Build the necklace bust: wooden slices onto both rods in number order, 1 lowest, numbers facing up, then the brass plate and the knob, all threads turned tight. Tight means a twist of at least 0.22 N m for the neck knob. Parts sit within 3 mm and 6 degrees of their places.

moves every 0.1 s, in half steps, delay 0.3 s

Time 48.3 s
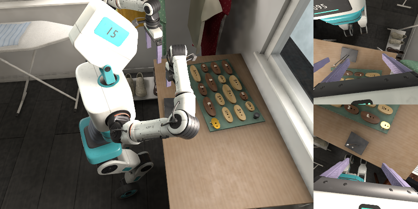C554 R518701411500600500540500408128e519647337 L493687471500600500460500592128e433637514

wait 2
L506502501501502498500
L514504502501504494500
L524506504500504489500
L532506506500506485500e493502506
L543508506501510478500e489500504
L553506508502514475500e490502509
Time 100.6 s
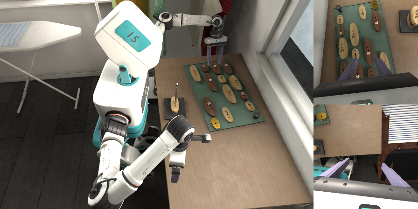C554 R514697323500600500487500401128e459664285 L592739506507592461402500480063e512679536

L526562545
L519548530
L512534518
L505518509
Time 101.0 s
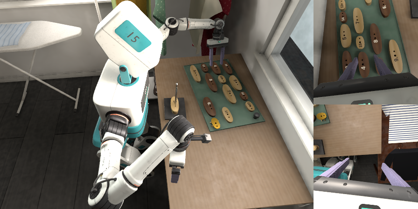C554 R514697323500600500487500401128e459664285 L599753519507592461402500480063e521686531

L503506503
hold
hold
hold
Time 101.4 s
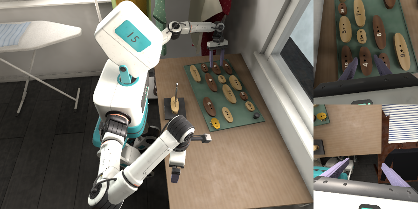C554 R514697323500600500487500401128e459664285 L601757521508592462402500480063e523689528

hold
L502510501
L503518499
L503522499
L502522501
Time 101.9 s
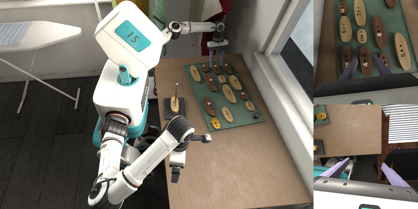C554 R514697323500600500487500401128e459664285 L601758521508592462402500480063e523689528

L500520500
L500516500
L500508500
hold
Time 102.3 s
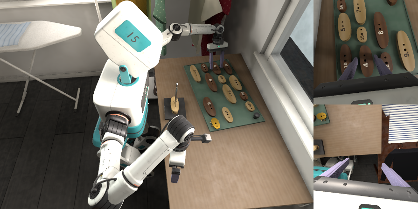C554 R514697323500600500487500401128e459664285 L601763521508592462402500480063e524691528

L500500500
hold
L500500500500500500475
hold
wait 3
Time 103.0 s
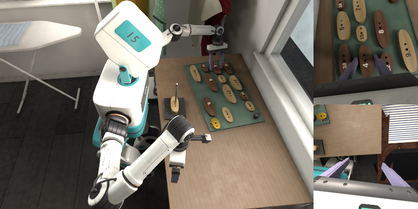C554 R514697323500600500487500401128e459664285 L601764521508592462402500480063e524692528

hold
L500492500
L500474500
L496452494
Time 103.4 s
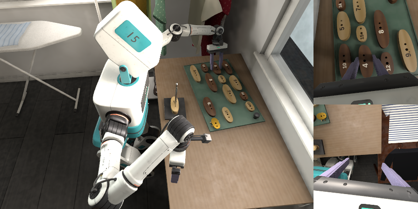C554 R514697323500600500487500401128e459664285 L601764521508592462402500480051e524692528

L488434484500502500500
L476430465500504500500
L461440441499508502500
L450452425499510502500e453466532
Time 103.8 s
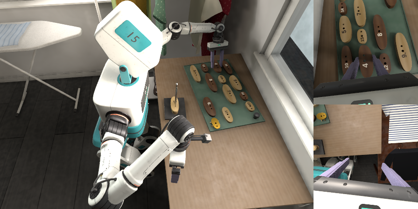C554 R515697323500600500487500401128e459664285 L600755520508592462402500481051e522687530

L446456419497510501500
L449460423497510501500
L454466431499508502500
L465474445499506502500
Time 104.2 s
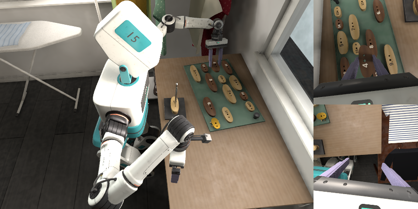C554 R514697323500600500487500401128e459664285 L589742503506592462401501488051e512680537

L475482463499504502500
L486490478497504501500
hold
hold
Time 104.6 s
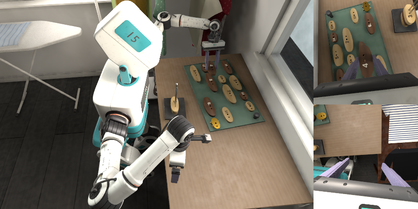C554 R514697323500600500487500401128e459664285 L583737492503592462400500491051e508679539

L500500500
hold
B500500505
B500500519
L499500502 B500500537
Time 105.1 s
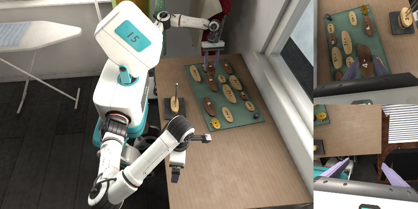C554 R514697323500600500487500401128e459664285 L582737492503592461400500492051e508679539

R501500503 L498500504 B500500551
B500500556
R502500501 B500500551
B500500537
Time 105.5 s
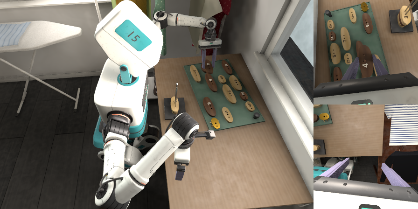C554 R522697328500600500494500400128e472664287 L576737502506592461401500485051e496679545

B500500518
R499500497
R497500497 L502500496
R498500499 L503500499
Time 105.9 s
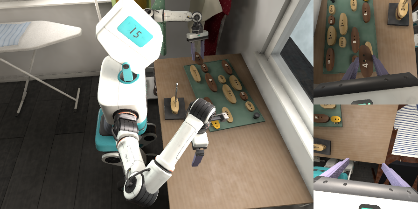C554 R533697340500600500508500400128e487664291 L563737519512592462404500471051e480679550

hold
hold
hold
hold
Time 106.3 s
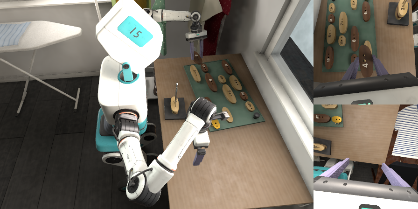C554 R533697339500600500508500400128e487664291 L564737519511592462404500471051e481679549

hold
hold
hold
hold
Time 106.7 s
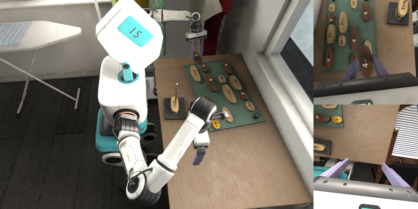C554 R533697339500600500508500400128e487664291 L564737519511592462404500471051e481679549

hold
hold
hold
hold
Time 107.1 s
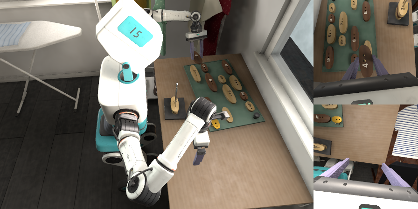C554 R533697339500600500508500400128e487664291 L564737519511592462404500471051e481679549

L494492484500502500500
L487482466500504500500
L480470443500506500500
L472462424500508500500
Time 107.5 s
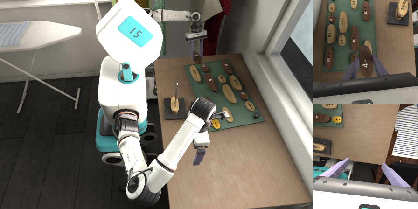C554 R533697339500600500508500400128e487664291 L563736517511592462404500472051e481678550

L467456413500510500500
L465454408499510502500
L465452406497510501500e508470488
L465452406497510501500
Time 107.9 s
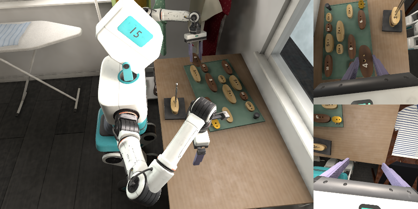C554 R533697339500600500508500400128e487664291 L558728502509592462403501477051e480676549

L464452405499510502500
L464452405500510500500
L465452406498510499500
L465452406497510501500e523456469
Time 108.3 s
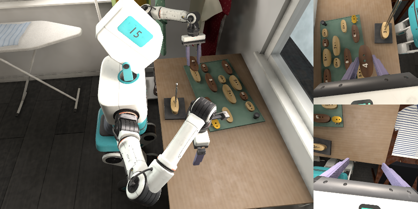C554 R533697339500600500508500400128e487664291 L550718482506592462401500484051e483669546

L465452406499510502500
L465454408500510500500
L467458413498510499500
L469466423497508501500
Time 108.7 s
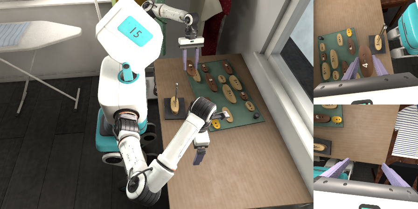C554 R533697339500600500508500400128e487664291 L542708461503592462400500492051e488660539

L474486445497506501500e510474474
L480502467e501486487
L487508485
hold
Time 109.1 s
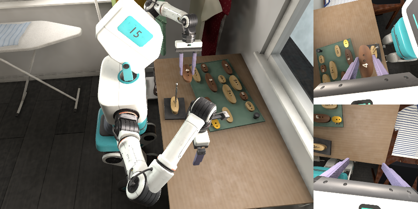C554 R533697339500600500508500400128e487664291 L536701445501592461400500498051e492653531

hold
hold
hold
hold
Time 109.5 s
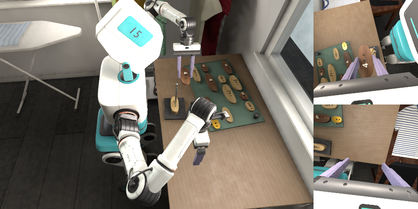C554 R533697339500600500508500400128e487664291 L534702443501592460400500498051e492652531

hold
L485500489
L468498479
L455496469
L452498465
L462504472500498500500
L475508482
